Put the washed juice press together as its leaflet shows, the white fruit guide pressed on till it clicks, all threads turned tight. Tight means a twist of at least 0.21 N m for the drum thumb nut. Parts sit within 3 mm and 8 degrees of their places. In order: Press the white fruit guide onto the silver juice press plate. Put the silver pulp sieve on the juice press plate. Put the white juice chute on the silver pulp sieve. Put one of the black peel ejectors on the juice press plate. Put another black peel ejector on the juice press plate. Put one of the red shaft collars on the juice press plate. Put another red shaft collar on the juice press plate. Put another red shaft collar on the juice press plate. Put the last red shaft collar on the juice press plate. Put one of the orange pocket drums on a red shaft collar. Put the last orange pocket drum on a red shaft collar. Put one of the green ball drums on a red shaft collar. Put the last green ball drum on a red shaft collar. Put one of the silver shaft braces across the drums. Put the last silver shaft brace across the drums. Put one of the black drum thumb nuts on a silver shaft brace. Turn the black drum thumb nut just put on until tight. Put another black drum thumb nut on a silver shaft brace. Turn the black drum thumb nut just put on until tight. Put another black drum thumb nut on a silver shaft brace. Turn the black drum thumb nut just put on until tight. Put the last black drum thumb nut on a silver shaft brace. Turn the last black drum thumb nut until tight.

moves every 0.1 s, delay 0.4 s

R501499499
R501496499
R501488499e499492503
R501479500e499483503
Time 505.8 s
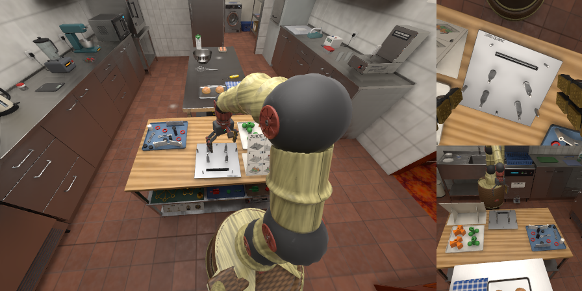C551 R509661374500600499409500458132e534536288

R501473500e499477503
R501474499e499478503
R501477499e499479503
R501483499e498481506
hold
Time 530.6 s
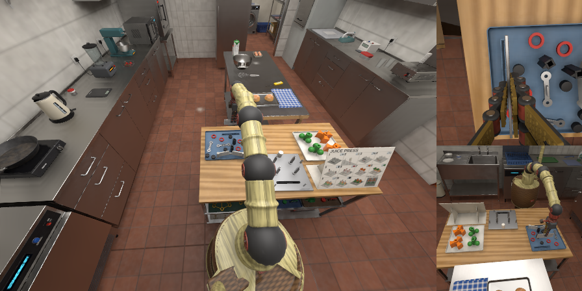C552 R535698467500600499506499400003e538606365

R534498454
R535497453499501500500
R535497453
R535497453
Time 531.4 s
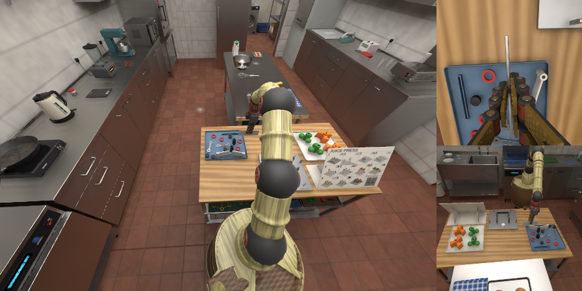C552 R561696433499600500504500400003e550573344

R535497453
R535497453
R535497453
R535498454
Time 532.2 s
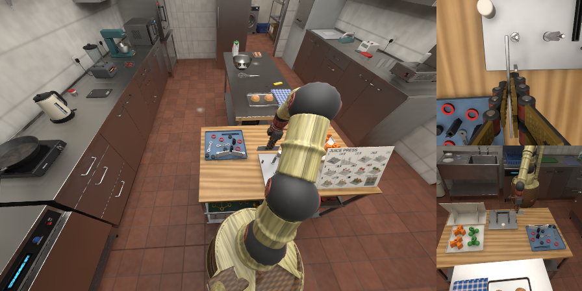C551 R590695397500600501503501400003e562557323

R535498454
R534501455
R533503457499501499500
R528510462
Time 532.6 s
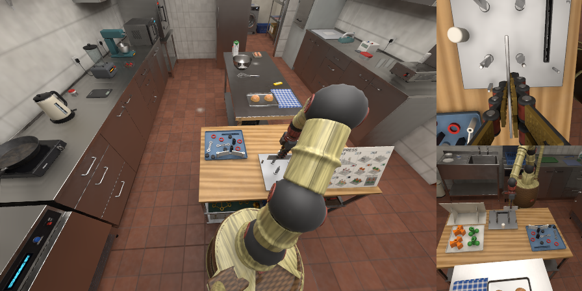C551 R604696379499600500502500400003e568553313

R522518471
R514528481
R507533491
R502536497
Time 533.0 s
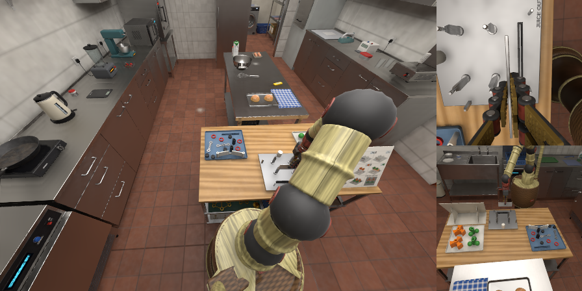C551 R617697362499600500501500400003e573551305

R500535499
R499531499
R499525498
R499515499
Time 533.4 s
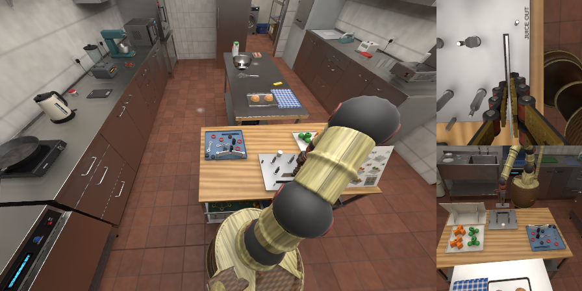C551 R622709356499600499501499400003e579556307

hold
hold
hold
hold
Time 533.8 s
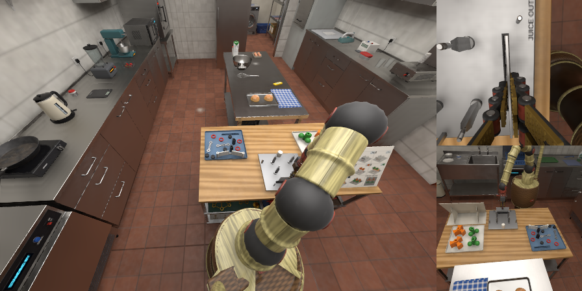C551 R622721355499600499501499400003e584563312

R500499499
R500499501
hold
hold
hold
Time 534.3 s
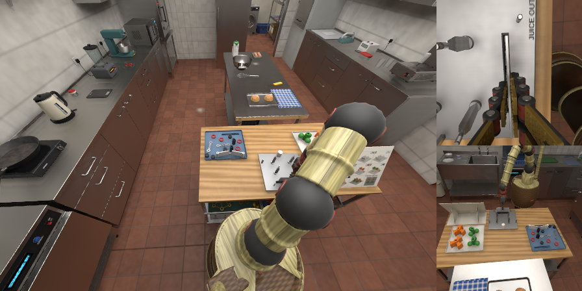C551 R622722356500600499501499400003e585564313

R499499499500500498500
R500500499500500496500
R499500499500500495500
R499500500500500496500
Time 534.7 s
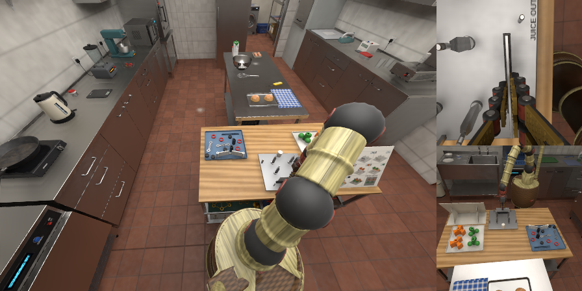C551 R622722356500600499501499400003e585565313

R499501500500500497500
R500503499
R500504499
R499504498
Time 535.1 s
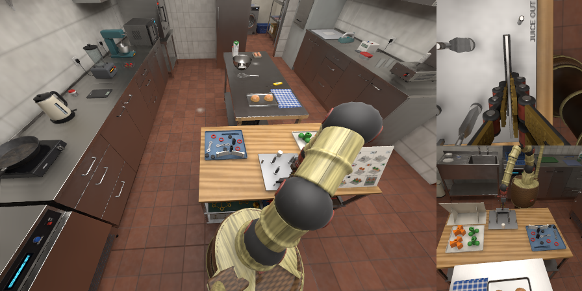C551 R622723356504600499501499400003e584564314

R497502498
R495500498
R497500499501500502500
R500501499500500504500
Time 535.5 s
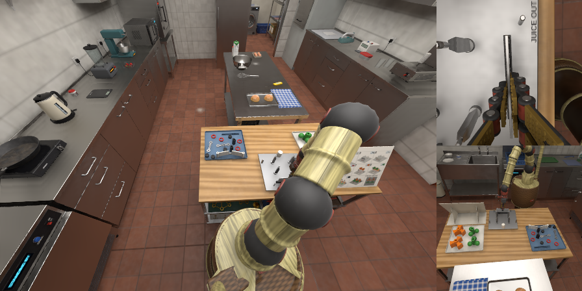C551 R622725356506600499501499400003e584565315

R501502498500500506500
R501502499500500505500
R500503499
R500504498
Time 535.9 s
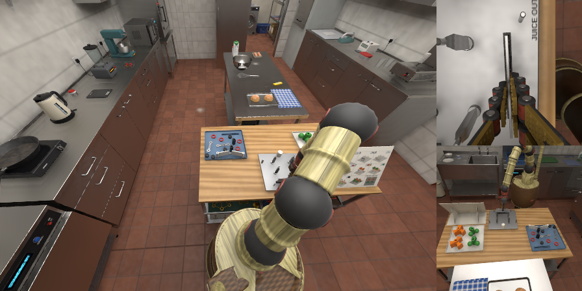C551 R621726356505600500501500400003e584566315

R500504498
R500503499
hold
hold
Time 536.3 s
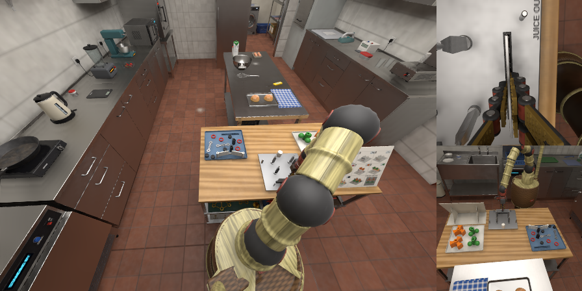C551 R622728356500600499501499400003e587568316

hold
R500499499500500501521
Re505498505
hold
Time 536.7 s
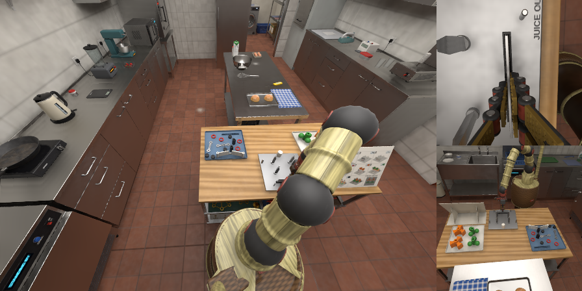C551 R622729356500600499501499400003e588569317

hold
R499498498
hold
hold
hold
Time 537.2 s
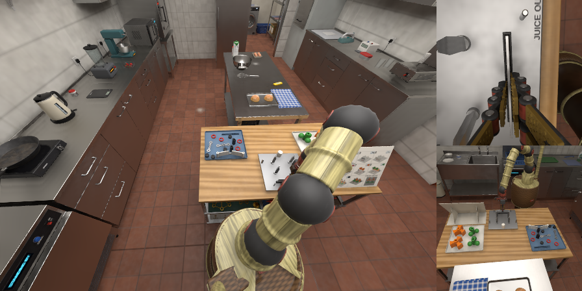C551 R622729357499600499501499400008e589569317

R500492499
R500480499
R500466499
R499457498
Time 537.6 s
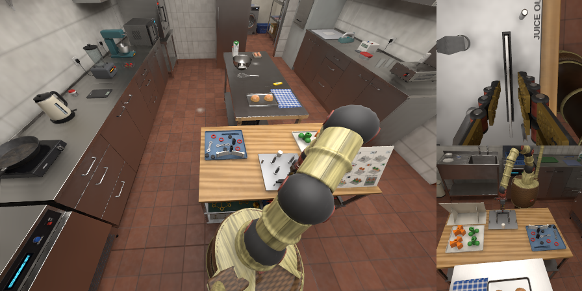C551 R622729356499600499501499400027e589569317

R496454500500501500500
R491455504
R482463512500502500500
R470475521500502500500
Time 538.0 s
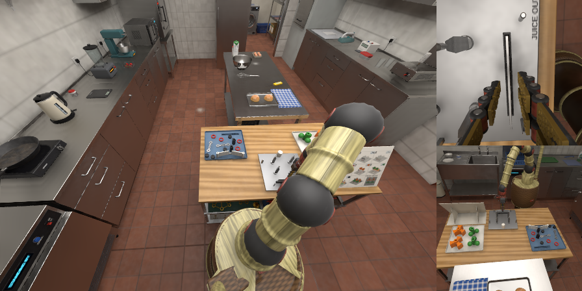C551 R622723356499600499501499400027e586565314

R460486528500503500500
R455493531500503500500
R454497531500504501500
R453498531500504501500
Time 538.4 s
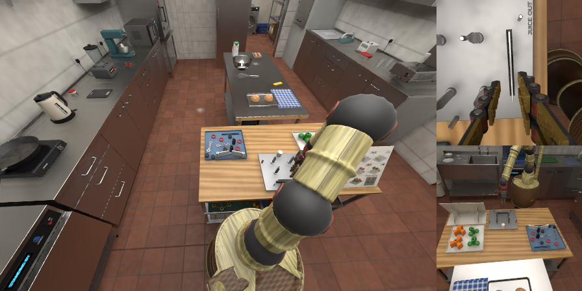C551 R619706359499600500500500400027e578555308

R453499531501504501500
R453499531501504501500
R453499531501504501500
R453499532501504501500
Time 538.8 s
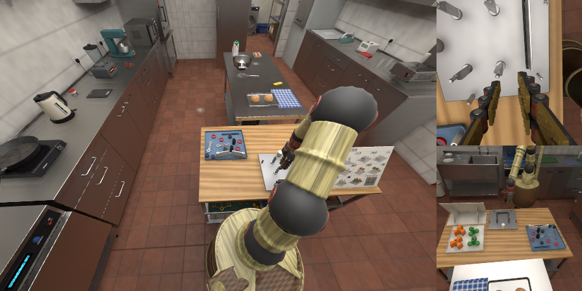C551 R602703370500600499495499400027e569553312

R453499532501503501500
R454499532501503501500
R453498532501504501500
R453498532501504501500
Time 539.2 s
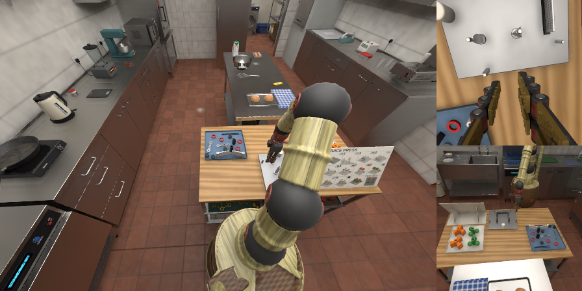C551 R584703383500600499489499401027e561554318

R453499531501504500500
R454500531501504500500
R456502530501504501500
R459506528501503501500
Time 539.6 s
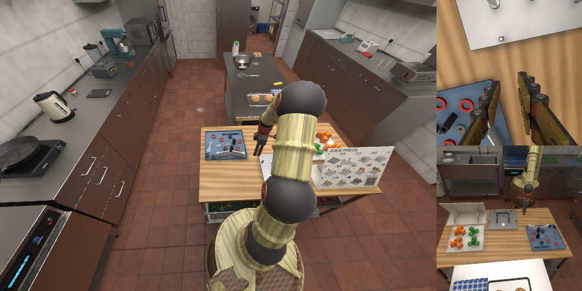C551 R566703396500600499485499401027e553557325

R465513523501503501500
R474522517
R484529510
R493533503
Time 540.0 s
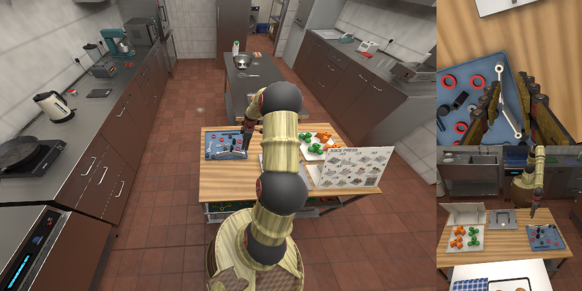C551 R548703409501600499479500402027e544562332

R498530499
R501524498
R501515499
hold
